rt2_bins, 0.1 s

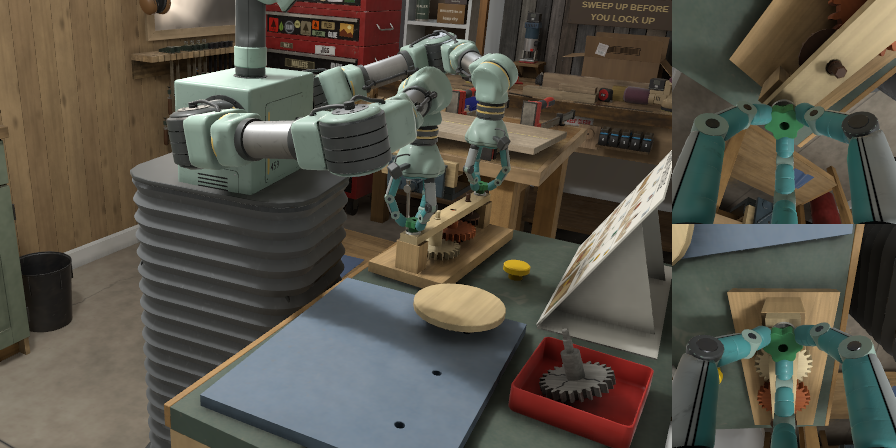R 408 -49 129, 0 0 -100, -75 66 0, 23, tips 0 -21 146, 18 8 146, -16 10 146. L 470 253 128, 0 0 -100, -45 -89 0, 23, tips 0 19 146, 16 -11 145, -18 -9 145. Base. Camera 732 -1208 565, -36 86 -35, 92 40 4

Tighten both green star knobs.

0 128 128 128 128 128 112 241 128 130 126 126 127 125 130 126 126 128 128 128 128 128 109 241 128 128 128 128 128 128 128 128 128 128 128 128
